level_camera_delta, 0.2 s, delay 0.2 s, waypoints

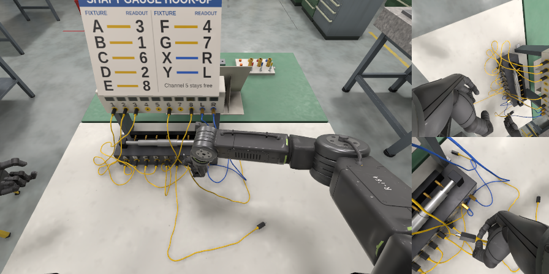R -66 594 323, -75 65 10, 65 76 2, 0, tips 13 29 90, 17 43 92, 5 38 53, -9 36 47, -18 35 42. L -438 437 231, 92 16 36, 17 -98 0, 23, tips 14 -15 91, 14 -64 92, 6 -37 62, -8 -34 55, -18 -33 50. Base. Head 0 53. Camera 752, 0 80 60, 100 0 0

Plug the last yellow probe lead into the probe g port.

R483594515495537517500t503514493i503487490m500500500r500500500l501499501 L501500500500501500501t500501501i500500500m500500500r500500499l500500500 B500500500
